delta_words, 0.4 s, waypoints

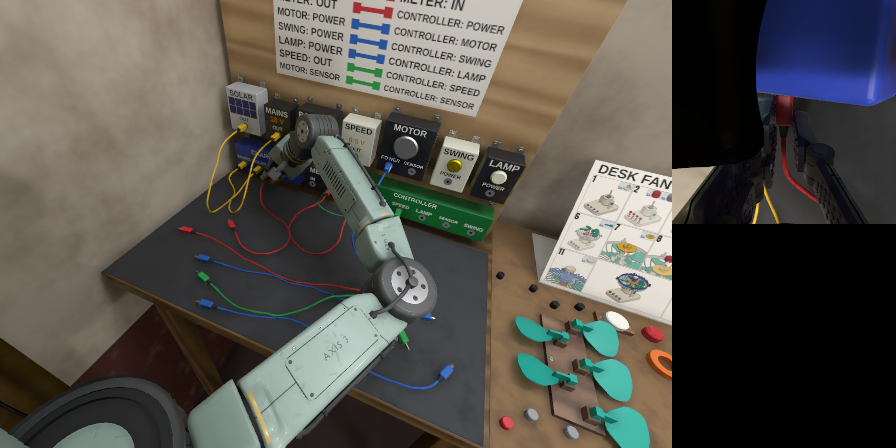R -137 468 688, -49 76 43, 73 63 -27, 12. Base. Camera 523, 5 68 73, 100 -8 0

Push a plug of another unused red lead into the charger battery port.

R right 5 away 12 tipaway 1 close 12 B500500500
